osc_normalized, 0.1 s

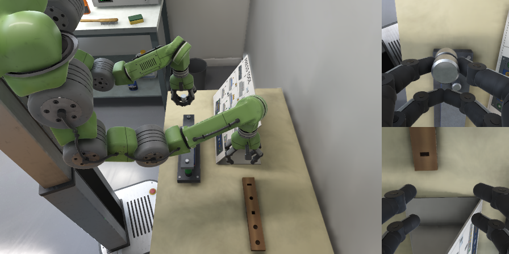R 519 -228 150, 0 0 -100, -94 35 0, 59, tips 19 -38 147, 18 37 146, -18 37 146, -18 -38 146. L 406 99 180, 0 1 -100, 94 -35 0, 16, tips 19 16 145, 18 -16 146, -18 -5 142, -18 4 142. Base. Camera 219 -643 927, 17 61 -77, 94 -33 -5

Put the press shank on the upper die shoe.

[0.000, 0.000, 0.000, 0.000, 0.000, 0.000, 0.05, 0.000, 0.000, 0.000, 0.000, 0.000, 0.000, 0.000, 0.000, 0.000, 0.000, 0.000, 0.000, -0.038, -0.164, 0.031, 0.000, 0.000, 0.000, 0.98, 0.000, 0.000, 0.000, 0.000, 0.000, 0.000, 0.000, 0.000, 0.000, 0.000, 0.000, 0.000, 0.000, 0.000, 0.000]
